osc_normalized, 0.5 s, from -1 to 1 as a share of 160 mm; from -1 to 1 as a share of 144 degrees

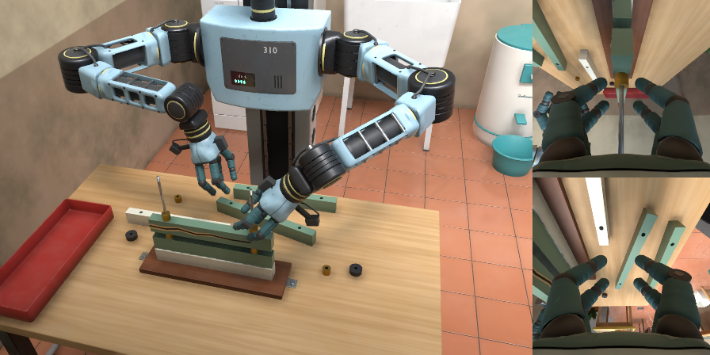R 374 -24 139, -1 31 -95, -100 0 1, 36, tips 19 -26 130, 19 26 131, -19 26 131, -19 -26 131. L 523 89 167, 0 -67 -74, 100 0 0, 36, tips 19 26 131, 19 -26 131, -19 -26 131, -19 26 131. Base. Camera 1229 345 839, -77 -23 -60, -26 96 -4

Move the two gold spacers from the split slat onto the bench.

[0.499, -0.640, 0.212, 0.114, -0.002, -0.001, 0.36, 0.000, 0.000, 0.000, 0.000, 0.000, 0.000, 0.000, 0.000, 0.000, 0.000, 0.000, 0.000, -0.001, -0.004, -0.003, 0.000, 0.000, 0.000, 0.36, 0.000, 0.000, 0.000, 0.000, 0.000, 0.000, 0.000, 0.000, 0.000, 0.000, 0.000, 0.000, 0.000, 0.000, 0.000]
